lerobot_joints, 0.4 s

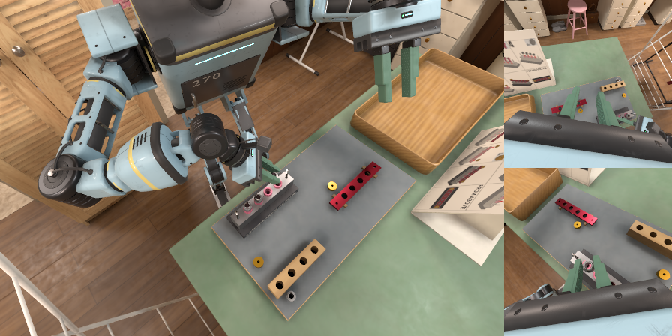R joints 106 38 -72 120 -107 65 18, 490 -28 144, 30 57 -76, 89 -46 1, 21. L joints 135 32 -61 98 -105 101 49, 574 144 399, 63 -13 -77, -21 -98 -1, 31. Torso joints 361. Base. Camera 761 -201 702, -48 20 -85, 46 89 -5
{"right_j1.pos": 106.1, "right_j2.pos": 38.4, "right_j3.pos": -71.7, "right_j4.pos": 120.4, "right_j5.pos": -107.2, "right_j6.pos": 65.1, "right_j7.pos": 18.0, "right_grip.pos": 19, "left_j1.pos": 135.1, "left_j2.pos": 32.3, "left_j3.pos": -61.2, "left_j4.pos": 98.3, "left_j5.pos": -105.0, "left_j6.pos": 100.6, "left_j7.pos": 49.2, "left_grip.pos": 29, "t1.pos": 361.2, "forward.pos": 0.0, "left.pos": 0.0, "turn_left.pos": 0.0}

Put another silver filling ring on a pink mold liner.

{"right_j1.pos": 101.9, "right_j2.pos": 41.8, "right_j3.pos": -73.4, "right_j4.pos": 120.7, "right_j5.pos": -110.0, "right_j6.pos": 61.3, "right_j7.pos": 15.3, "right_grip.pos": 0, "left_j1.pos": 135.2, "left_j2.pos": 32.2, "left_j3.pos": -61.2, "left_j4.pos": 98.2, "left_j5.pos": -105.0, "left_j6.pos": 100.7, "left_j7.pos": 49.2, "left_grip.pos": 29, "t1.pos": 360.8, "forward.pos": 0.0, "left.pos": 0.0, "turn_left.pos": 0.0}
